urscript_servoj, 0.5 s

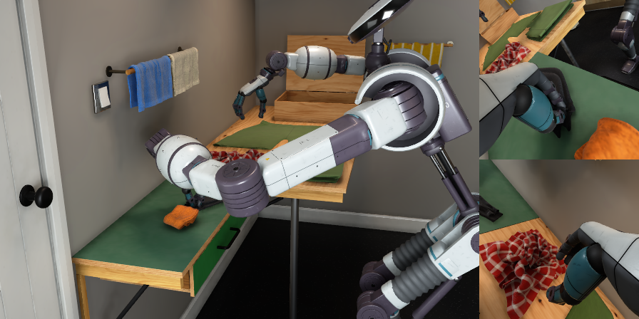R joints 101 84 -65 109 90 -59 0, 676 -465 981, -1 0 -100, 91 42 -1, 60, tips 21 17 153, 30 98 154, 6 98 154. L joints 96 39 -70 86 104 -81 -73, 724 115 804, 2 2 -100, 42 91 3, 0, tips 21 -52 151, 29 -71 154, 6 -71 152. Torso joints 377. Base. Camera 105 1658 1491, 27 -91 -31, -96 -28 -2
servoj([1.7625, 1.4630, -1.1314, 1.9029, 1.5676, -1.0264, -0.0075]) # right
rq_move(126) # right
set_thumb([0.021, 0.017, 0.153]) # right
set_index([0.030, 0.098, 0.154]) # right
set_middle([0.006, 0.098, 0.154]) # right
servoj([1.6803, 0.6805, -1.2172, 1.5092, 1.8162, -1.4115, -1.2795]) # left
rq_move(255) # left
set_thumb([0.021, -0.052, 0.151]) # left
set_index([0.029, -0.071, 0.154]) # left
set_middle([0.006, -0.071, 0.152]) # left
set_torso([0.377])
set_base([0.000, 0.000, 0.0000])

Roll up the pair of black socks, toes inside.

set_index([0.029, 0.098, 0.154]) # right
servoj([1.7509, 0.6621, -1.2731, 1.5881, 1.6842, -1.4468, -1.1409]) # left
set_thumb([0.025, -0.078, 0.139]) # left
set_index([0.029, -0.048, 0.144]) # left
set_middle([0.007, -0.065, 0.149]) # left
